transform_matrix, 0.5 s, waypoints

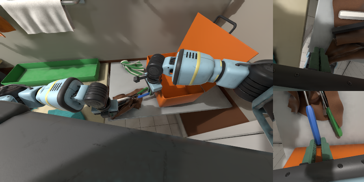R 482 -25 838, 0 -1 -100, 87 48 0, 14. L 319 178 813, 0 -1 -100, 28 -96 0, 2. Base. Head 9 57. Camera 179 11 1306, 53 9 -84, 16 -99 0
right matrix: -0.485 0.875 0.003 0.482 0.875 0.485 -0.012 -0.025 -0.012 -0.003 -1.000 0.838; gripper: 0.014
left matrix: 0.959 0.284 -0.004 0.319 0.284 -0.959 -0.005 0.178 -0.005 0.004 -1.000 0.813; gripper: 0.002
base: 0.000 0.000 0.000
head: 0.162 0.999

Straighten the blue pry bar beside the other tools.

right matrix: -0.573 0.820 0.002 0.494 0.820 0.573 -0.013 -0.018 -0.011 -0.006 -1.000 0.839; gripper: 0.000
left matrix: 0.959 0.282 -0.005 0.319 0.282 -0.959 -0.004 0.180 -0.006 0.003 -1.000 0.815; gripper: 0.001
head: 0.161 0.999
